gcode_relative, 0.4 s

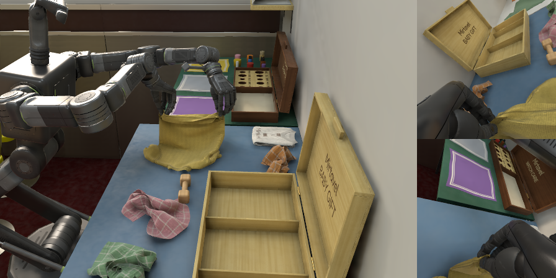R 474 17 949, 0 -10 -100, 54 84 -8, 0, tips 13 46 124, 23 56 127, 1 52 127, -12 47 122, -27 49 109. L 694 19 950, 8 -15 -99, -53 83 -17, 0, tips 17 -36 125, 21 -51 126, 5 -49 126, -12 -47 122, -27 -49 109. Base. Camera 767 -1340 1561, -8 88 -47, 100 8 -1

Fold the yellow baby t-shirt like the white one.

T1 G91 G1 X-1.1 Y30.8 Z-30.9 A-3.7 B-0.2 C0.0 S0.6
T2 G91 G1 X0.7 Y30.2 Z-31.6 A-4.5 B2.8 C-1.0 S0.0
